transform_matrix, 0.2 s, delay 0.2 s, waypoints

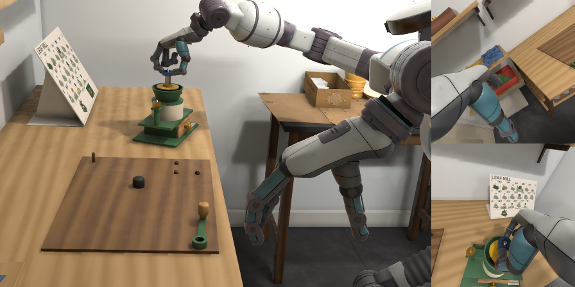R 784 -498 205, 15 25 -96, 83 -56 -2, 18, tips 25 32 133, 25 84 135, 9 56 78. L 546 602 289, 0 0 -100, -100 0 0, 119, tips 21 13 152, 30 -130 154, 6 -130 154. Base. Camera 714 1248 665, -5 -93 -37, -100 4 5
right matrix: 0.540 0.828 0.147 0.784 0.789 -0.560 0.253 -0.498 0.292 -0.021 -0.956 0.205; gripper: 0.018; thumb: 0.025 0.032 0.133; index: 0.025 0.084 0.135; middle: 0.009 0.056 0.078
left matrix: 0.000 -1.000 0.000 0.546 -1.000 0.000 0.000 0.602 0.000 0.000 -1.000 0.289; gripper: 0.119; thumb: 0.021 0.013 0.152; index: 0.030 -0.130 0.154; middle: 0.006 -0.130 0.154
base: 0.000 0.000 0.000

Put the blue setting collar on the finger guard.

right matrix: 0.544 0.826 0.149 0.784 0.787 -0.563 0.253 -0.498 0.293 -0.020 -0.956 0.202; gripper: 0.003; thumb: 0.024 0.040 0.130; index: 0.027 0.075 0.132
left matrix: 0.000 -1.000 0.001 0.546 -1.000 0.000 0.001 0.602 -0.001 -0.001 -1.000 0.289
